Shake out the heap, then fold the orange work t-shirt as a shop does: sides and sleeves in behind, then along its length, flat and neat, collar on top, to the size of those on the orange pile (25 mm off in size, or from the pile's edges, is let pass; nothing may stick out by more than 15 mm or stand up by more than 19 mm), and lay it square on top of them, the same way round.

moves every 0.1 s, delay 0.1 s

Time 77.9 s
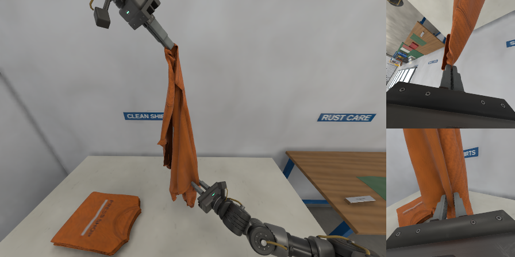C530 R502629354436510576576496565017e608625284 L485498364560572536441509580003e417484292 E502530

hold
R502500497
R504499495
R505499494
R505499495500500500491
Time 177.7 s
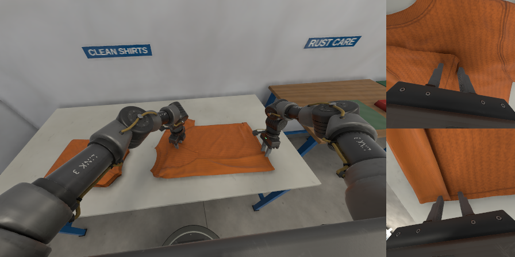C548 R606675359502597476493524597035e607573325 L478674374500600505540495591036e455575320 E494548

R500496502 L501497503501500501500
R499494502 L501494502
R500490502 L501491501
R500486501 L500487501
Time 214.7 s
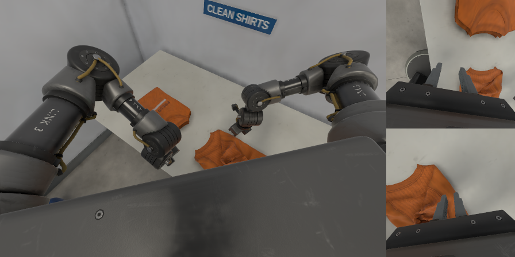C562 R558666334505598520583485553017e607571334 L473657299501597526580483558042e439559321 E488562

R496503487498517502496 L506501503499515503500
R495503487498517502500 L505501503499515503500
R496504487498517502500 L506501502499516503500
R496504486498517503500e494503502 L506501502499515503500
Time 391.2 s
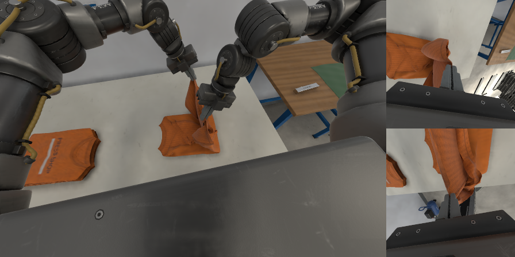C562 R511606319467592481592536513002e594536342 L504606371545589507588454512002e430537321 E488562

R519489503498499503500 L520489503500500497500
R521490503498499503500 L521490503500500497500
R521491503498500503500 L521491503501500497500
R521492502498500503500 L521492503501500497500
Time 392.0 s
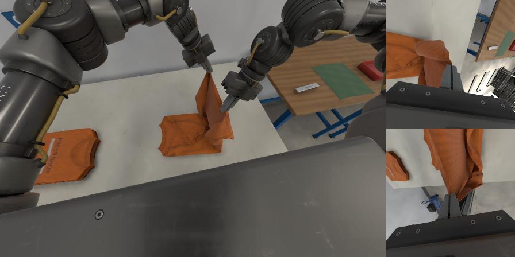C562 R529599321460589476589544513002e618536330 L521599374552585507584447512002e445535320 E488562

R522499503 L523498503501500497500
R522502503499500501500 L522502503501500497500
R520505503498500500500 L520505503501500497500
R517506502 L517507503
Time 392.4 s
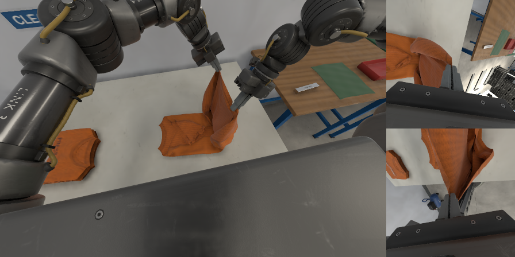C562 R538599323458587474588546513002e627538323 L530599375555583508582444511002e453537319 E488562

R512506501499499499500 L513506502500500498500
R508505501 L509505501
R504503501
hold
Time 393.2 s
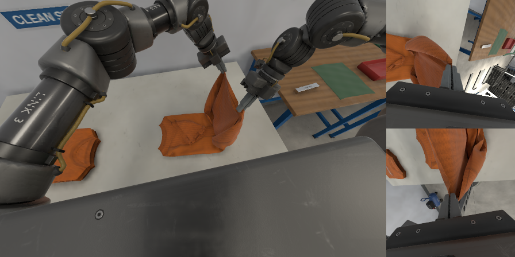C562 R542601323459587473588545513002e629539321 L534601376557582508581443511002e458539319 E488562

hold
hold
hold
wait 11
R499499500 L498500500500499499500 B500500499
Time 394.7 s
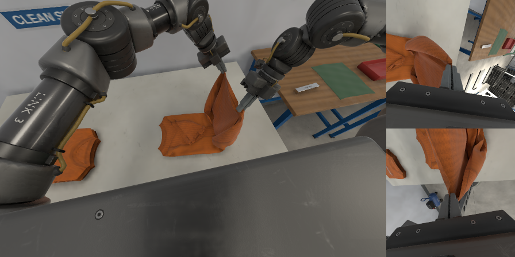C562 R542601323459587473588545513002e629539321 L534601376557582508581443511002e458539319 E488562

B500500497
R498500500 L497499500 B500500495
R497500500500499501500 L497499500 B500500493
R497500501 L496499501500499500500 B500500491
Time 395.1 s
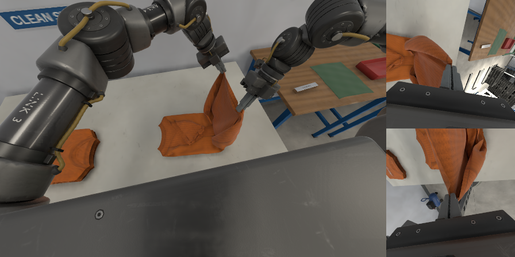C562 R541601323459587473588546513002e629539321 L533601376557582508581442512002e456540319 E488562

R496500502500499500500 L495500501 B500500490
R495500502500498500500 L492500501500498500500 B500500488
R493499502 L489500502 B500500487
R491499502500498500500 L487500502500498500500 B500500485
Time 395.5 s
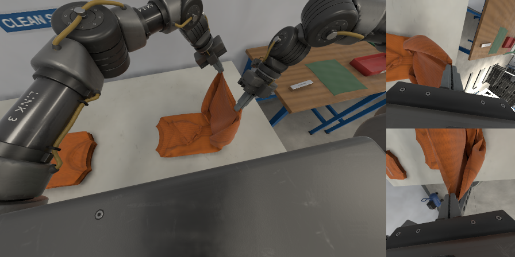C562 R539601324459587472588546515002e626539323 L530601377557582510581442514002e452540320 E488562

R490500502500498500500 L486500502500498500500 B500500484
R490500503500497500500 L485500502500497500500 B500500483
R489500504500497500500 L484500502500497500500 B500500482
R488500504500496500500 L482500502500496500500 B500500480
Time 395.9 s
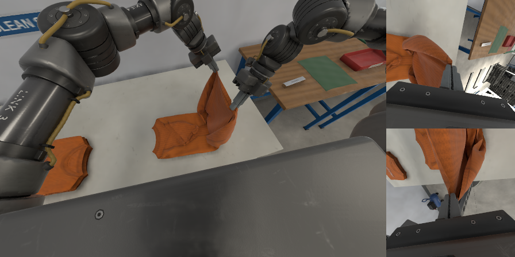C562 R535601326461587470587546519002e622539327 L524601378556582512580443517002e445540321 E488562

R487500503500496500500 L480500502500496500500 B500500478
R486499503500496500500 L479499502500496500500 B500500478
R485499503500497501500 L478499502500496500500 B500500478
R484500503500496501500 L476500502500496500500e473498500 B500500477
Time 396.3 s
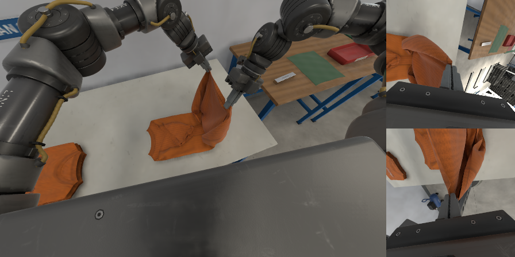C562 R530601327462587468586546523002e616538332 L516601379555582515579443521002e436540321 E488562

R484500503500496500500 L475500501500496499500 B500500475
R483500504500496500500 L475499501500496500500 B500500475
R483500504500495500500 L474500500500496500500 B500500475
R482499503500495500500e478493510 L473500500500495500500 B500500474
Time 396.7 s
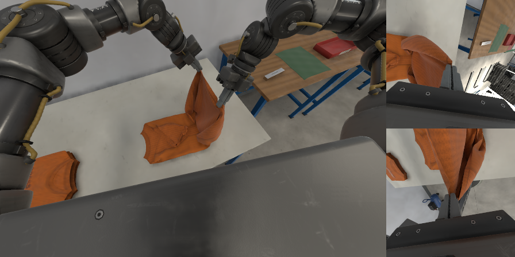C562 R523602329464587466584546529002e608538337 L506601379554582519578443526002e425540321 E488562

R482499503500495500500e480495510 L473500499500495500500 B500500474
R481499502500495500500e479497510 L473499499500495500500 B500500474
R480500502500495500500e478497510 L472499499500495500500 B500500474
R481500502500495500500e478498509 L472500498500495500500 B500500474
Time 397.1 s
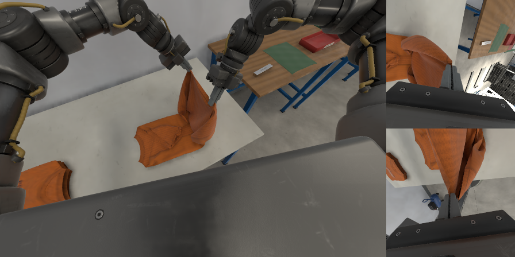C562 R515601330467587463582546535002e599536341 L494601379553582523576443532002e414541319 E488562

R481500502500495501500e477498507 L472500497500495500500 B500500475
R481500501500495501500e479499507 L473500497500495500500 B500500475
R481500500501495500500 L473500497500495499500 B500500476
R481500500500495500500 L473500496500495499500 B500500476
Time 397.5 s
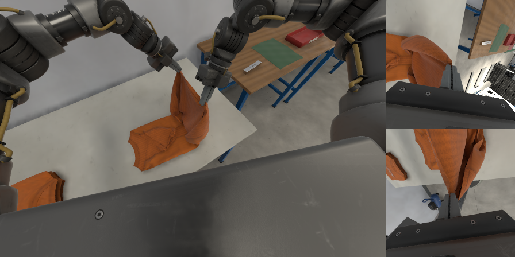C562 R507601330470587461579546541002e589535344 L483601378551582526573443537002e404542316 E488562

R481500500500495500500 L473500496500495500500 B500500477
R482500500500496500500 L475500496500496500500 B500500478
R483499499500496500500 L476500495500496500500 B500500479
R484499499500496500500 L477500495500496500500 B500500480
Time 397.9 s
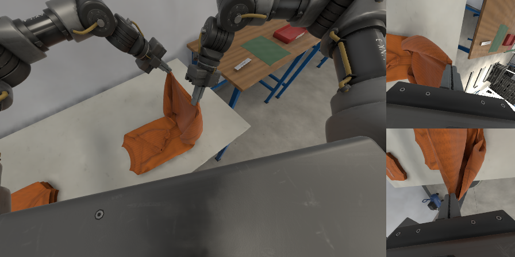C562 R500601331472587459576546546002e580534346 L473601376549582530570442542002e394543312 E488562

R485500499500496500500 L477499495500496500500 B500500481
R485500499500496500500 L478499495500496500500 B500500482
R486500498500496500500 L480500495500496500500 B500500484
R486499498500496500500 L482500495500496500500 B500500485
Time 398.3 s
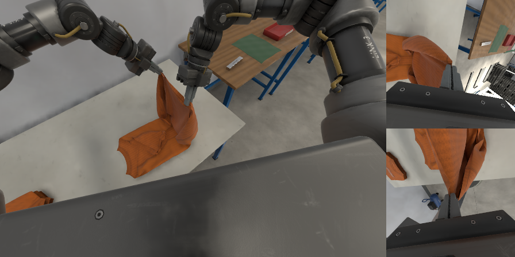C562 R494601330475587458573546550002e572533347 L463601374547582533568442546002e387543308 E488562

R488499499500497501500 L483500494500497500500 B500500487
R489499499500497501500 L484499495500497500500 B500500488
R490500499 L486499495500497500500 B500500490
R491500498500498500500 L488500496 B500500491
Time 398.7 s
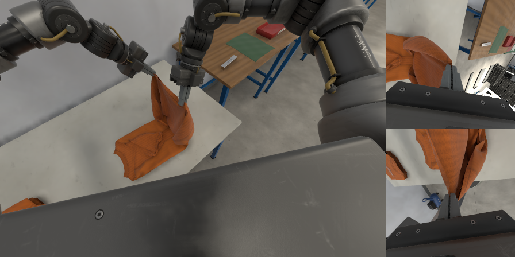C562 R489601330476587456571546554002e567533347 L457601372546582535566443549002e382544305 E488562

R492500498500498500500 L489500496500498500500 B500500493
R493500499500498500500 L491500497 B500500495
R494500499500498500500 L492500498500498500500
R496500499 L494500498 B500500499
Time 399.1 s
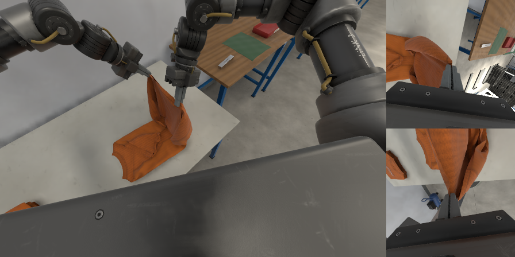C562 R486601329478587456569546556002e563533347 L453601371545582536564443551002e379544303 E488562

R497499499500499500500 L495500498
R498499499 L497500498
L498500499
R499500500
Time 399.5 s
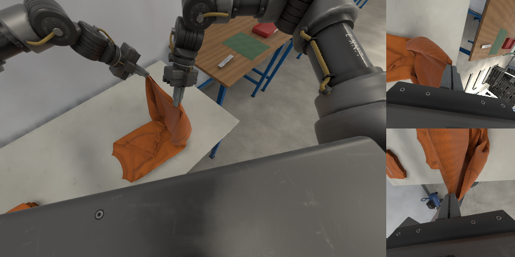C562 R485601329478587456569546556002e562532347 L451601370545582536564443551002e377544302 E488562

L500499500500499500500
R500500500
hold
hold
hold
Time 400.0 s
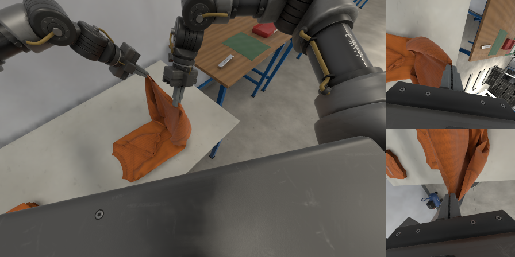C562 R485601329478587456569546556002e561532347 L451601370544582536564443552002e377544302 E488562

hold
R503501502501500500500 L504501502
R508503505502500499500 L508503505
R513506508504501498500 L513506509
R518508511506501497500 L517508512501499501500
R521510514507501496500 L522511514
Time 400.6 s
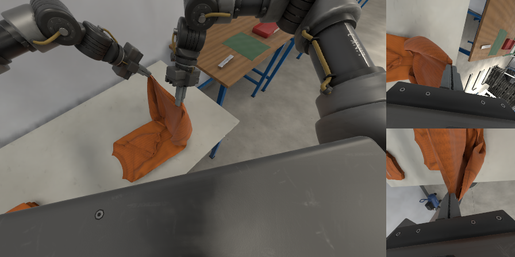C562 R488603332480589460570542557002e564532347 L455603373544582536564443552002e382545305 E488562

R523512516507502496500 L524512515
R524513516508502496500 L524513516501499500500
R524514516508501496500 L523514517502499501500
R523515515508501496500 L523515516
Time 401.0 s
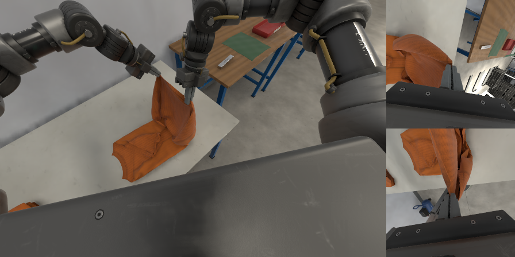C562 R498608338484594470574532560002e570531347 L464608379543582538564443552002e392548311 E488562

R523516515507501496500 L523515515
R522516515507501497500 L522516515501499500500
R522517515507501497500 L521517515502498501500
R521518515506501498500 L521518515
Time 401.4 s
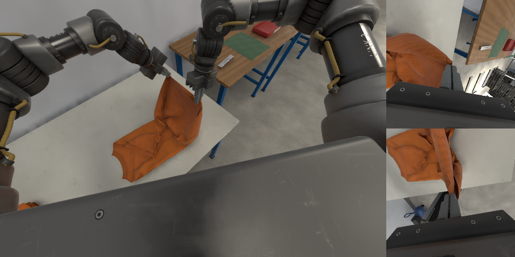C562 R507615344488597479576523561002e575533347 L474615386542582539564443552002e403552316 E488562

R521519515506500498500 L521518515502499501500
R520519515506500498500 L520520515
R520520514506501497500 L519520514501499501500
R518519513506501498500 L517518513502499501500
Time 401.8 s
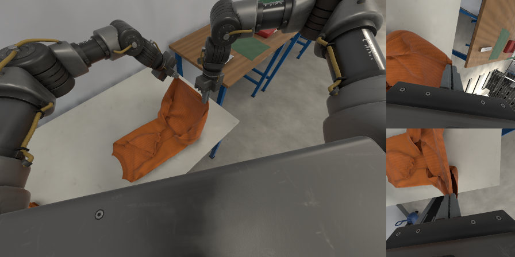C562 R515623350491599487576515563002e579537346 L482623392540582541564443552002e415557319 E488562

R516517511505500498500 L515516511
R511513508504500499500 L511513508501499500500
R507509506503501499500e503502500 L508509505
R504505503e502499500 L504505502
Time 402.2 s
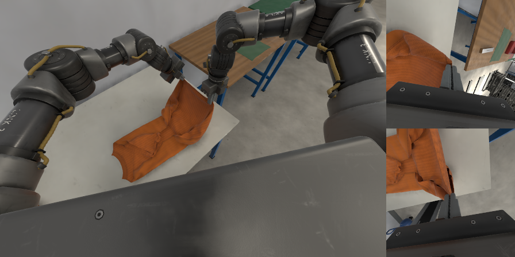C562 R521629355493600494577510563002e582540346 L488629396539582542564443552002e423560320 E488562

hold
hold
hold
hold
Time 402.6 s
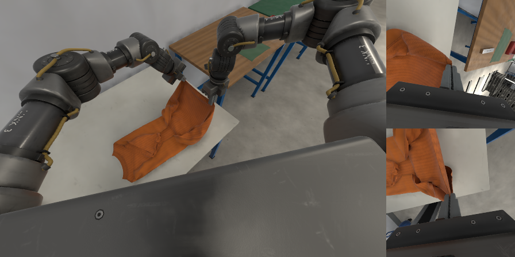C562 R522631355493600494578509562002e582540346 L489631397539582542564443552002e423561320 E488562

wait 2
E503499
E514492
E528484
E531482
